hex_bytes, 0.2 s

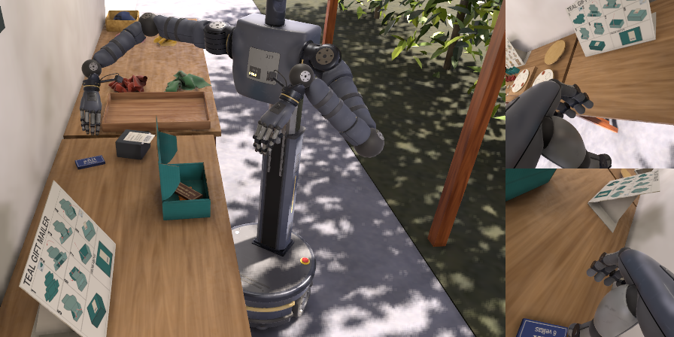R -565 873 1651, -11 99 -4, 26 -1 -96, 70, tips 15 4 125, 21 89 125, 4 90 126, -13 90 121, -28 91 108. L 83 697 1259, 0 100 0, 71 0 71, 68, tips 15 -5 125, 21 -88 126, 4 -88 126, -13 -89 122, -27 -90 108. Base. Camera 1062, 3 53 85, 100 -5 0

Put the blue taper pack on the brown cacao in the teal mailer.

6F66B69FF7DA80A66F4568008008008008008008008008008008008008008008008008008008008008004A0800800800800800800800800800800800800800800800800800800
